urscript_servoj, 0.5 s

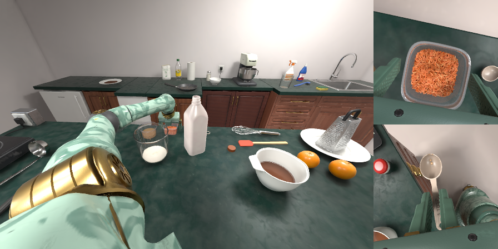R joints 139 28 -104 101 -116 129 77, 447 -163 372, 18 -29 -94, -84 -55 1, 12. L joints 23 79 -16 76 89 -85 -114, 433 689 87, 23 29 -93, 77 -64 -1, 101. Torso joints 337. Base. Head 55 32. Camera 118 74 535, 49 69 -53, 82 -57 0
servoj([2.4243, 0.4868, -1.8070, 1.7572, -2.0162, 2.2507, 1.3454]) # right
rq_move(226) # right
servoj([0.3958, 1.3771, -0.2783, 1.3247, 1.5582, -1.4797, -1.9845]) # left
rq_move(21) # left
set_torso([0.337])
set_base([0.000, 0.000, 0.0000])
set_head([0.9599, 0.5583])

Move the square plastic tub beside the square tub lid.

rq_move(235) # right
servoj([0.3956, 1.3734, -0.2789, 1.3203, 1.5531, -1.4751, -1.9884]) # left
rq_move(25) # left
set_base([0.000, 0.000, 0.0001])
set_head([0.9585, 0.5583])
